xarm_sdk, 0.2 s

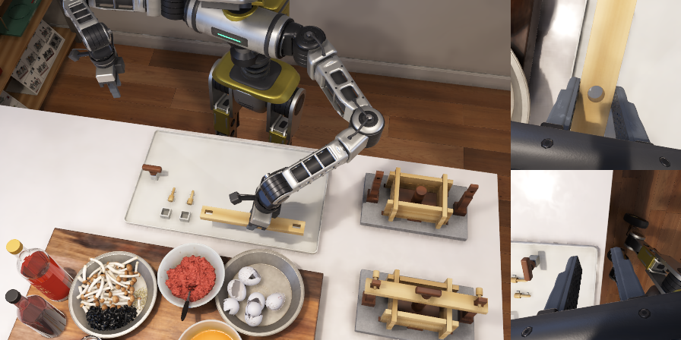R 351 -260 223, 0 0 -100, -84 -54 0, 34. L 504 267 100, 9 -31 -95, -96 -28 0, 36. Base. Camera 1036 612 1432, -44 -27 -86, -46 89 -4
right.set_servo_cartesian([351.0, -259.9, 222.7, -179.9, -0.1, -57.2])
right.set_gripper_position(261)
left.set_servo_cartesian([504.4, 266.7, 100.0, 179.9, -19.0, -73.7])
left.set_gripper_position(275)
base.move(0.0, 0.0, 0.0)

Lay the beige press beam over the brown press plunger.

right.set_servo_cartesian([351.0, -260.0, 222.5, -179.9, -0.1, -57.2])
left.set_servo_cartesian([502.5, 270.3, 154.0, 179.8, -19.0, -73.6])
left.set_gripper_position(8)
base.move(-0.1, 0.0, 0.0)
